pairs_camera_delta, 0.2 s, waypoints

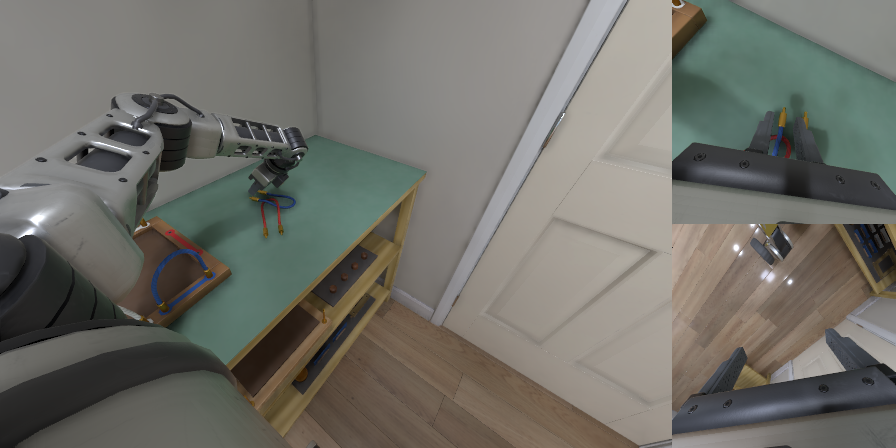R 388 210 130, 0 75 66, -34 -62 70, 110. L -229 -106 729, -61 38 70, 41 -60 69, 28. Base. Head 35 41. Camera 1298, 0 -75 -66

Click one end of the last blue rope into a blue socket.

R: position x=+0 y=+0 z=+0 | L: position x=-5 y=+19 z=+21 rotation rx=+0.0 ry=-0.2 rz=-0.3 | base forward=+0 left=+0 turn_left=+0.0
